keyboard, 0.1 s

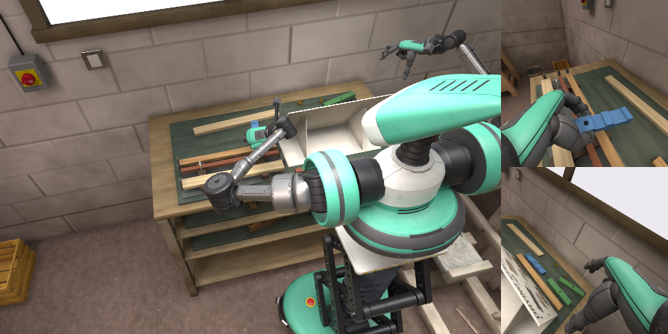R 512 791 1159, -30 95 8, -57 -25 78, 96, tips 15 -12 123, 24 105 124, 6 106 125, -10 40 66, -21 39 60. L -19 978 989, -1 82 57, 99 -5 9, 23, tips 14 -27 124, 24 -65 125, 6 -66 125, -10 -43 56, -22 -41 51. Base. Camera 1141, -3 76 65, 100 4 0

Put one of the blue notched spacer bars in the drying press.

L> d3 f5 s5 q3 j1 x15
